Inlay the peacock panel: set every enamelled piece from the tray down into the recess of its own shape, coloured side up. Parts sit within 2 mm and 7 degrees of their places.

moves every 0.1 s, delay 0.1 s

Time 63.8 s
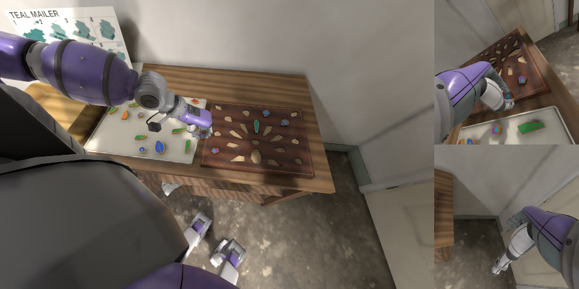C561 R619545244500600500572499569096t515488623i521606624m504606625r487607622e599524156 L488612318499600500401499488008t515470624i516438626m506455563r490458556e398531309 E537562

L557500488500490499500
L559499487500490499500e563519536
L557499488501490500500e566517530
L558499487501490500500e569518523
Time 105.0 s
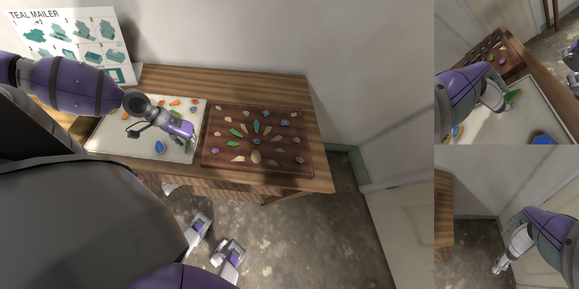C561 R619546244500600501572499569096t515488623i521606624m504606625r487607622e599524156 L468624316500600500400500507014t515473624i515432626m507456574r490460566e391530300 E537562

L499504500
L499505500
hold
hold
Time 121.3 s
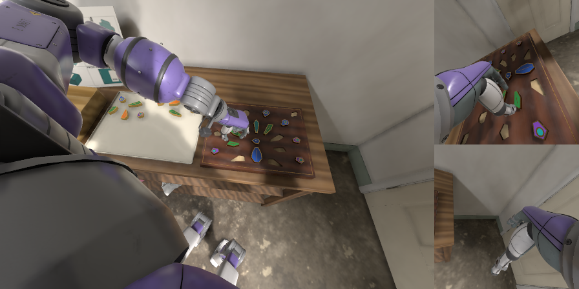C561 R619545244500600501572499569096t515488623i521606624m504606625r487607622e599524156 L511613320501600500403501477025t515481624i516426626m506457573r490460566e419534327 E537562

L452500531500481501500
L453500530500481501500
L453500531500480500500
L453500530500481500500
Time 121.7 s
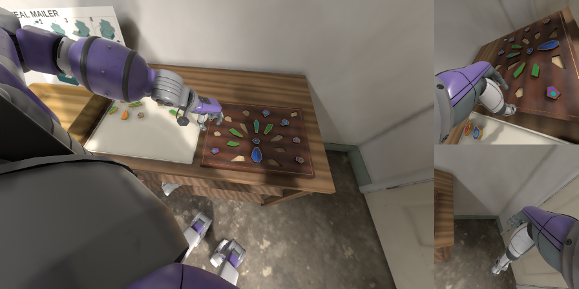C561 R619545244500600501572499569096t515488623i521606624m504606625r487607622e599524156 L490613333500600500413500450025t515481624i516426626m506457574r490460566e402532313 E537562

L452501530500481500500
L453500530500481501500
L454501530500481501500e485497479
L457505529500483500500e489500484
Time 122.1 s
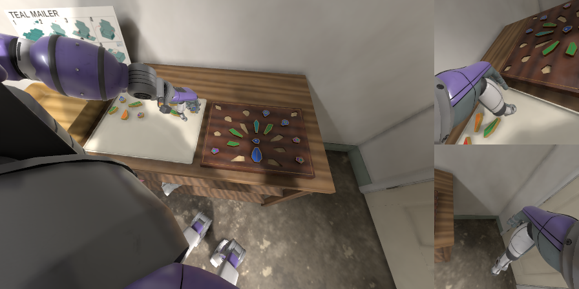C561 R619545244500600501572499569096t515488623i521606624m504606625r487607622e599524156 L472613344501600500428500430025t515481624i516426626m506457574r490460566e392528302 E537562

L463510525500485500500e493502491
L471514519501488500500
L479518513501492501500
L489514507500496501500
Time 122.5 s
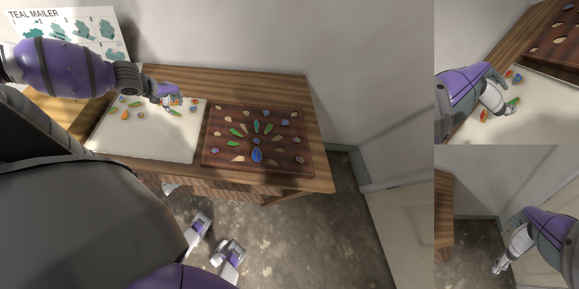C561 R619545244500600501572499569096t515488623i521606624m504606625r487607622e599524156 L453616355501600500449500414025t515481624i516426626m506457574r490460566e389528297 E537562

L495508503500498500500
L499503501
hold
hold
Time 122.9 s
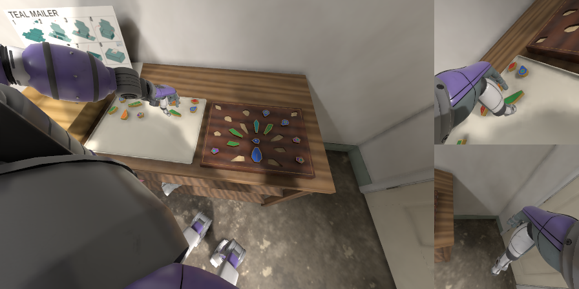C561 R619545244500600501572499569096t515488623i521606624m504606625r487607622e599524156 L450621357501600500452500412025t515481624i516426626m506457574r490460566e390529298 E537562

L500500500t500498500i500502500
L500502499t500495500i500506500
L500505499t500495500
L500506499t500495500i500506500
L500506500t500496500i500506500
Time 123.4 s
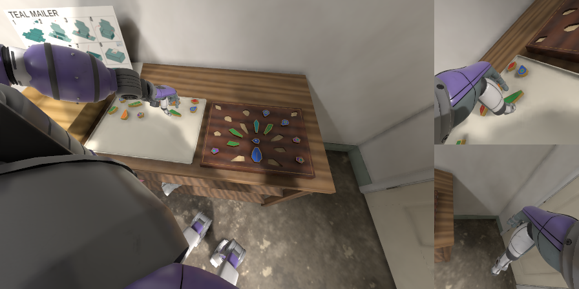C561 R619545244500600501572499569096t515488623i521606624m504606625r487607622e599524156 L450621357501600500452500412019t515477624i516430626m506457574r490460566e390529299 E537562

L500506500t500496500i500506500
L500506500t500496500i500506500
L500505500t500495500i500507500
L500503500t499495500i500507500
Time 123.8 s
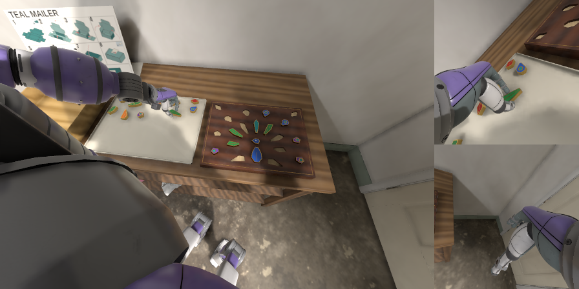C561 R619545244500600501572499569096t515488623i521606624m504606625r487607622e599524156 L450624357500600500452500412012t515473625i516436626m506457574r490460566e391530300 E537562

L500502500t500495500i500502499
Lt500495498i501507497
Lt501488496i502513495m501500497r500500497
Lt502482494i503519493
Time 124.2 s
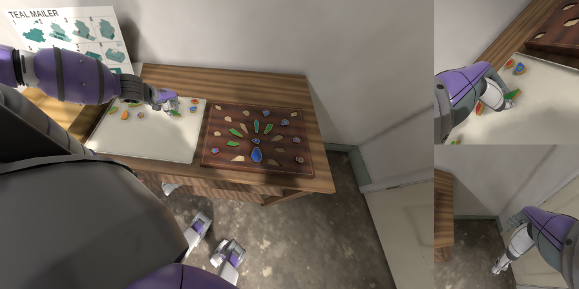C561 R619545244500600501572499569096t515488623i521606624m504606625r487607622e599524156 L450625357501600500452500412007t515470625i516440626m506457574r490460566e391530301 E537562

Lm500500497r500500497
Lm500500497r500500497
Lt502482494m500500497r500500497
Lm500500497r500500497
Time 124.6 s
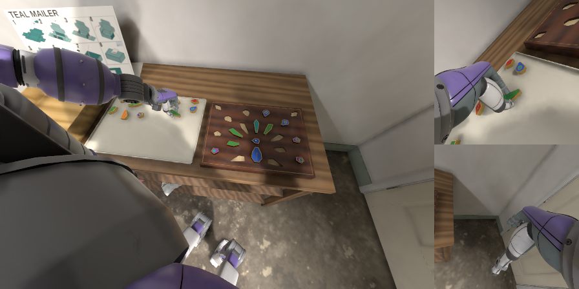C561 R619545244500600501572499569096t515488623i521606624m504606625r487607622e599524156 L450625357500600500452500412006t515470624i516442625m506456570r490460562e391530301 E537562

hold
L500494500m500500497r500499497
L500485500
L506478498500501500500
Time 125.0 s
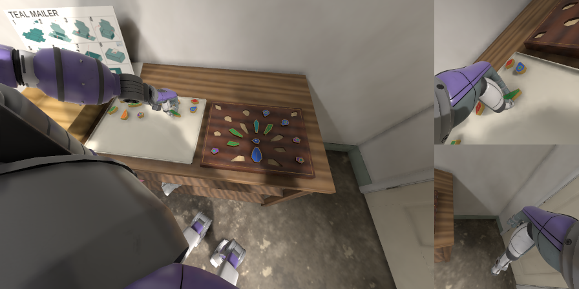C561 R619545244500600500572499569096t515488623i521606624m504606625r487607622e599524156 L450624357500600500452500412006t515470624i516441625m507456567r490460559e391530300 E537562

L515476495500503500500m500500497r500499499
L527479492500507500500
L538483489500510500500
L548489486500512500500m500499499r499499499
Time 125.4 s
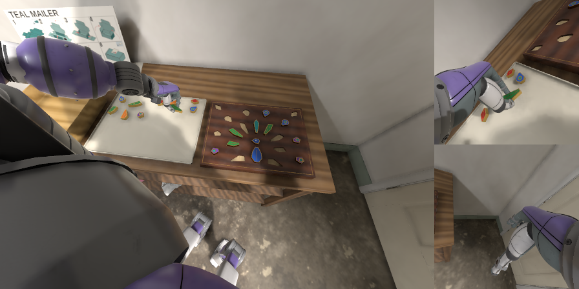C561 R619545244500600501572499569096t515488623i521606624m504606625r487607622e599524156 L456615355500600500448500415006t515470624i516441625m507456564r490458557e390528298 E537562

L553494484500513500500
L557497484500514500500
L558499483500515500500
L557500483500515500500
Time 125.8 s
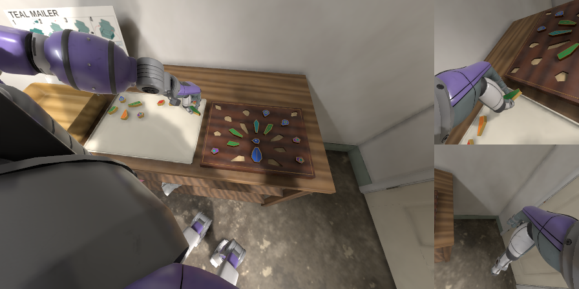C561 R619545244500600500572499569096t515488623i521606624m504606625r487607622e599524156 L478612349500600500433500426006t515470624i516441625m507455563r489457556e398530309 E537562

L555500483500514500500e538505532
L556499484500514500500e544502532
L556499484500514500500
L553502484500513499500
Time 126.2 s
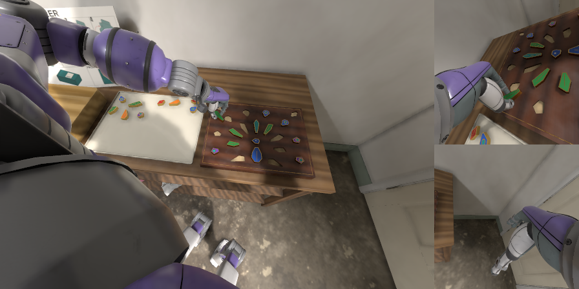C561 R619545244500600501572499569096t515488623i521606624m504606625r487607622e599524156 L502612343500600500419500442006t515470624i516441625m507455563r489457556e414533323 E537562

L545506486500511499500
L533509490500509500500
L525509493500507500500
L515507496
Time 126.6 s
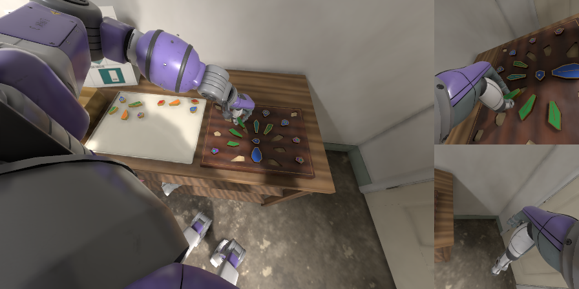C561 R619545244500600500572499569096t515488623i521606624m504606625r487607622e599524156 L522615337500600500410500457006t515469624i516441625m507455563r489457556e431536332 E537562

L507505498500501499500
L502503500
L500502500
hold
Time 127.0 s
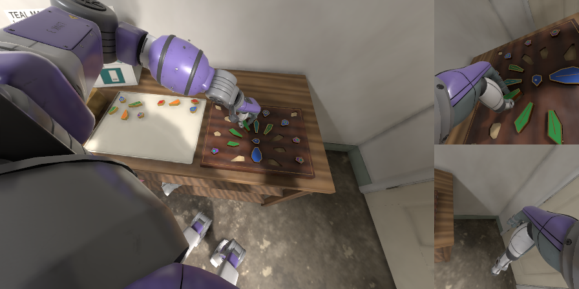C561 R619545244500600500572499569096t515488623i521606624m504606625r487607622e599524156 L526617336500600500409500460006t515469624i516441625m507455563r489457556e435538333 E537562

hold
hold
L500501499500501500500
L499502499
L499503500
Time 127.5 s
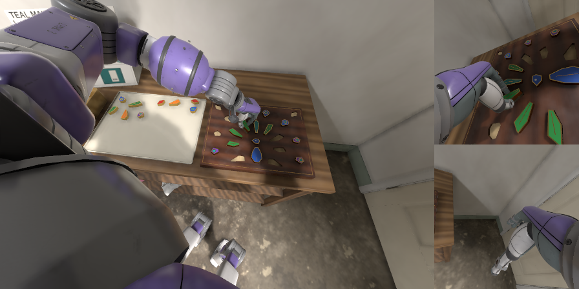C561 R619545244500600501572499569096t515488623i521606624m504606625r487607622e599524156 L526617336500600500409500460006t515469624i516441625m507455563r489457556e435538333 E537562

L500503500
L501503500
L500503500
hold
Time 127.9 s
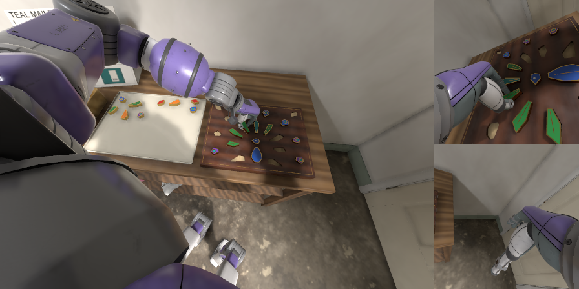C561 R619545244500600501572499569096t515488623i521606624m504606625r487607622e599524156 L526619336500600500408500460006t515469624i516441625m507455563r489457556e435539333 E537562

hold
L500500500t502484495i503515494
L500501500t501493498i501507498
L500500500t500501500i499500500
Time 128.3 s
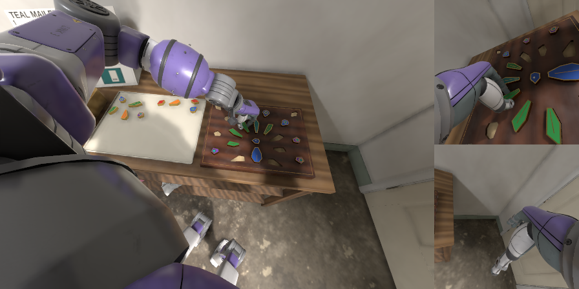C561 R619545244500600501572499569096t515488623i521606624m504606625r487607622e599524156 L526620336500600500408500460006t515470624i516441625m507455563r489457556e435539333 E537562

L500498500t500501500i499499500
L500493500t500501500i500498500e502491502
L499488501t500502500i500498500e499490501
L493487505500498501500t500504500i500493500m500500502r500501502
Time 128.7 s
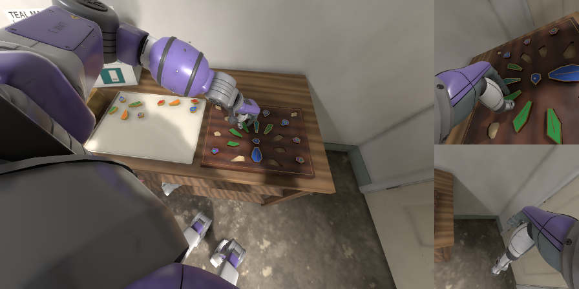C561 R619545244500600500572499569096t515488623i521606624m504606625r487607622e599524156 L526617336500600500408501460009t515471624i516439626m507455563r489457556e436538333 E537562

L485490511500496501500t500505500i499492500m500501505r500501505
L474493519500493500500t500502500m500501504r501503506
L465495526500491500500m500501507r501502506
L457496531500488500500m500500504r500501505
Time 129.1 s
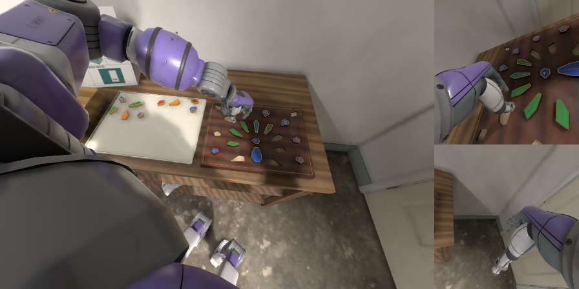C561 R619546244500600501572499569096t515488623i521606624m504606625r487607622e599524156 L520614340500600500411500455017t515476624i515432626m507456567r490459560e429535331 E537562

L454498533500487500500m499499504
L451500535500487500500m499500502
L451500536500487500500m500500502r500500501
L451500536500486500500m500500502
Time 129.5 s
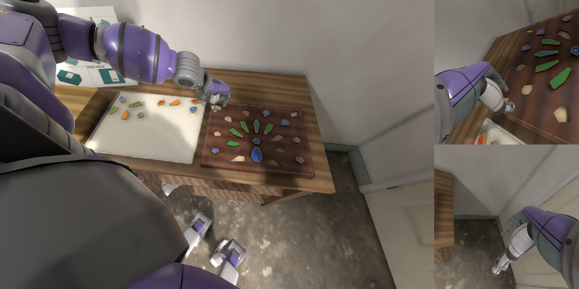C561 R619546244500600501572499569096t515488623i521606624m504606625r487607622e599524156 L498613356500600500422500438017t515475624i515431626m506457572r490460565e415533324 E537562

L453501534500487500500m500500502
L458506530500488500500
L464511526500490501500
L472516520500493501500
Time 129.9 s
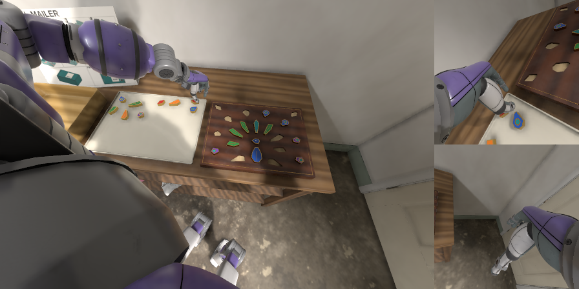C561 R619545244500600501572499569096t515488623i521606624m504606625r487607622e599524156 L480614368501600500433500426017t515475624i515431626m506457574r490460566e406532317 E537562

L481517514500495500500e503501503
L490513508500497500500e503498503
L497506504
L499503501
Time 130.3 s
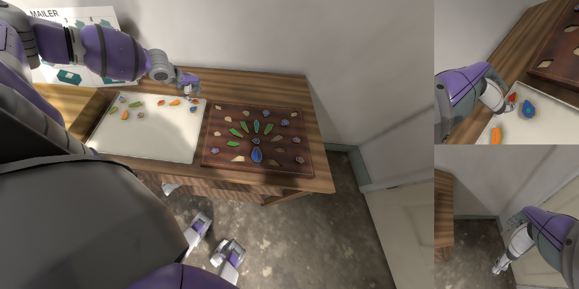C561 R619545244500600500572499569096t515488623i521606624m504606625r487607622e599524156 L471620374500600499439500420016t515475624i515431626m506457574r490460566e406532317 E537562

hold
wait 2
L500501500
L500503500501499500500
L500505500
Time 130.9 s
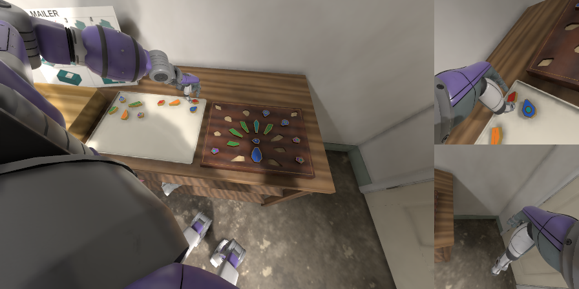C561 R619545244500600501572499569096t515488623i521606624m504606625r487607622e599524156 L471621375500600500440500420016t515475624i515431626m506457574r490460566e406532318 E537562

L500506499500500500500
L499506500
L499504498
L498501497
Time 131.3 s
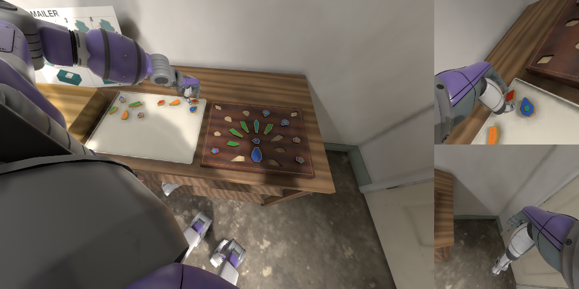C561 R619545244500600501572499569096t515488623i521606624m504606625r487607622e599524156 L471624374500600500440500420016t515475624i515431626m506457574r490460566e407533318 E537562

L497500496
L497502497
L499505498
L499505499
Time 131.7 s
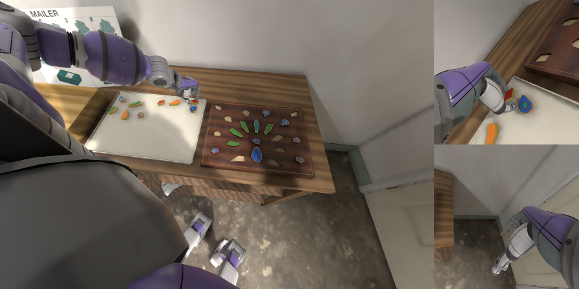C561 R619545244500600501572499569096t515488623i521606624m504606625r487607622e599524156 L470624373500600500440500420017t515475624i515430626m506457574r490460566e406533317 E537562

Li501502499
L500501500
Li500502499
hold
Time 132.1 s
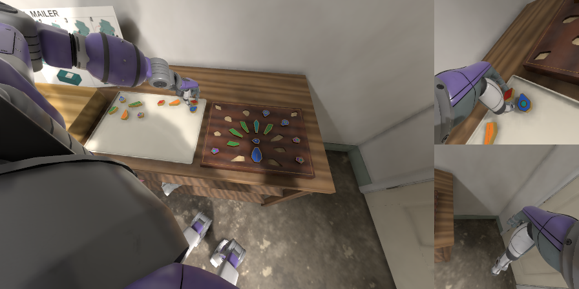C561 R619545244500600501572499569096t515488623i521606624m504606625r487607622e599524156 L470625373500600500440500420016t515475624i516431625m506457574r490460566e406533318 E537562

Lt500496500i500503500
hold
Lt500496500
Lt500496500i500498500
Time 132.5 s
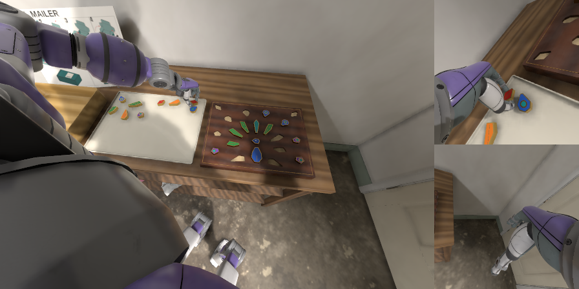C561 R619545244500600501572499569096t515488623i521606624m504606625r487607622e599524156 L470625373500600500440500420012t515472624i515433625m506457574r490460566e406533318 E537562

Lt500496500
hold
Lt500496500
Lt500496500i500499500
Lt500500499
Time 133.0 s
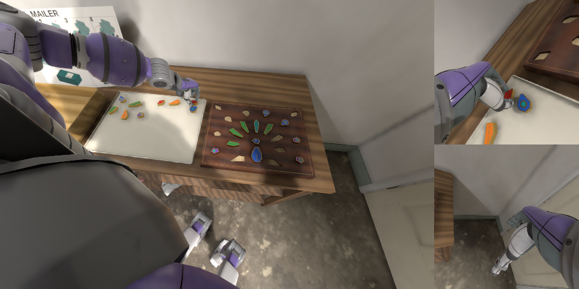C561 R619545244500600501572499569096t515488623i521606624m504606625r487607622e599524156 L470625373500600500440500420009t515468624i516431625m506457574r490460566e406533318 E537562

Lt500495498i500506499m500500499r500500499
Lt501489496i501513497m500500497r500500497
Lt501484495i502517496
Lm500500497r500500497
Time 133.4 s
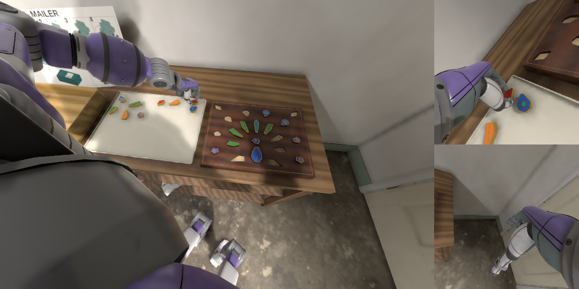C561 R619545244500600501572499569096t515488623i521606624m504606625r487607622e599524156 L470625373500600500440500420005t515465623i515433625m506457573r490460565e406533318 E537562

Lm500500497r500500497
Lm500500497
Lm500500497r500499497
Lm500500497r500499497
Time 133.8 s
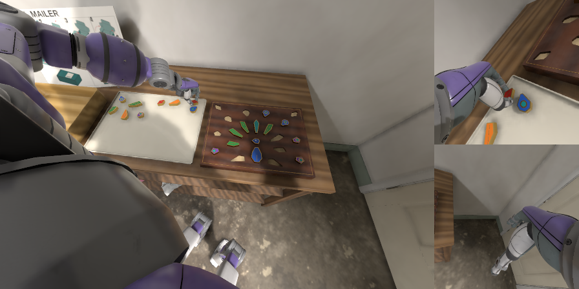C561 R619545244500600501572499569096t515488623i521606624m504606625r487607622e599524156 L470625373500600500440500420004t515464623i516433625m506457569r490460561e406533318 E537562

L500496500
L500488500m500500497r500499498
L506480498500504500500
L518477493500513500500
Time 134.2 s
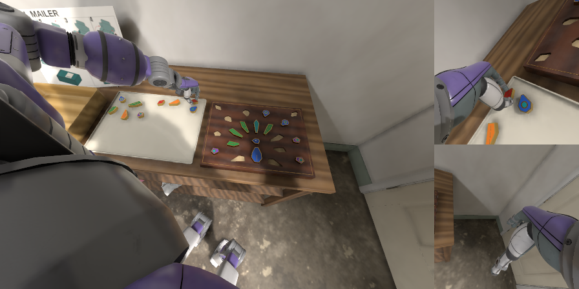C561 R619545244500600500572499569096t515488623i521606624m504606625r487607622e599524156 L470623373500600500440500420004t515464623i516433625m506457565r490459558e405532317 E537562

L533479487500524500500m500499499r500499499
L546485483500534500500
L551493481500537500500
L547502482500534500500
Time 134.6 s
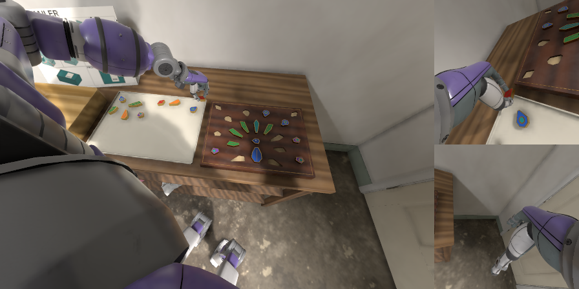C561 R619545244500600501572499569096t515488623i521606624m504606625r487607622e599524156 L480615369500600500422500437004t515464623i516433625m506456564r490458556e408531319 E537562

L534507487500525500500
L517507493500514500500
L507504497
L501503499
